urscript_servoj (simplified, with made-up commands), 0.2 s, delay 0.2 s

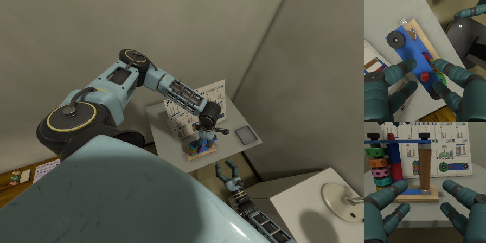R joints 23 30 -95 61 -139 -52 -92, 369 -30 86, 50 86 -5, 86 -50 0, 46, tips 19 -31 131, 19 31 131, -19 31 131, -19 -31 131. L joints 78 43 -108 116 68 -66 104, 376 113 206, 3 -8 -100, -91 -42 0, 22, tips 19 19 131, 19 -19 131, -19 -19 131, -19 19 131. Torso joints 861. Base. Head 39 58. Camera 106 44 786, 41 34 -85, 63 -77 0
right: servoj([0.4085, 0.5312, -1.6575, 1.0671, -2.4273, -0.9115, -1.5999])
right: rq_move(150)
right: set_thumb([0.019, -0.031, 0.131])
right: set_index([0.019, 0.031, 0.131])
right: set_middle([-0.019, 0.031, 0.131])
right: set_ring([-0.019, -0.031, 0.131])
left: servoj([1.3605, 0.7483, -1.8849, 2.0293, 1.1915, -1.1569, 1.8065])
left: rq_move(204)
left: set_thumb([0.019, 0.019, 0.131])
left: set_index([0.019, -0.019, 0.131])
left: set_middle([-0.019, -0.019, 0.131])
left: set_ring([-0.019, 0.019, 0.131])
set_torso([0.861])
set_base([0.000, 0.000, 0.0000])
set_head([0.6876, 1.0115])

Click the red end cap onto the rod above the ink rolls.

right: servoj([0.4080, 0.5318, -1.6572, 1.0687, -2.4271, -0.9108, -1.6013])
right: rq_move(149)
left: servoj([1.3934, 0.8001, -1.8541, 2.0960, 1.2106, -1.1800, 1.8401])
left: rq_move(156)
left: set_thumb([0.019, 0.033, 0.131])
left: set_index([0.019, -0.033, 0.131])
left: set_middle([-0.019, -0.033, 0.131])
left: set_ring([-0.019, 0.033, 0.131])
set_base([0.000, 0.000, -0.0002])
set_head([0.6851, 1.0116])
